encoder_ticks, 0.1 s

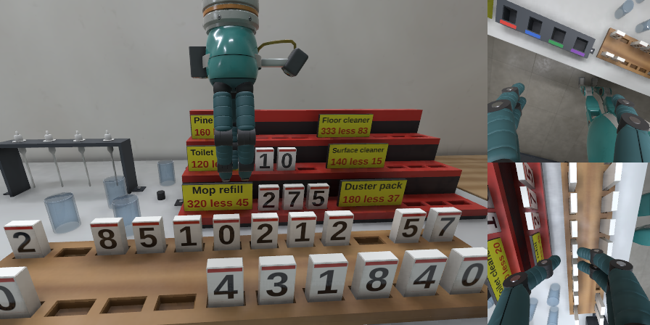R joints 109 56 -90 103 -75 78 85, 445 -118 130, -4 0 -100, -95 30 3, 25, tips 0 -21 146, 12 20 147, -12 21 147. L joints 135 96 -100 115 -61 97 -45, 361 320 295, 0 0 -100, 0 -100 0, 126, tips 0 75 145, 12 -74 147, -12 -74 147. Torso joints 471. Base. Head -21 18. Camera 195 -33 215, 89 -34 -31, -36 -93 0
3288,2680,1022,3226,1200,2939,3016,25,0,-21,146,12,20,147,-12,21,147,3585,3136,913,3362,1354,3146,1539,126,0,75,145,12,-74,147,-12,-74,147,471,0,0,2048,1809,2253

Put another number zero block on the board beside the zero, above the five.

3261,2650,1008,3243,1165,2903,3057,25,0,-21,145,12,20,147,-12,21,147,3585,3135,913,3362,1354,3146,1539,126,0,75,145,12,-74,147,-12,-74,147,470,0,0,2048,1809,2252
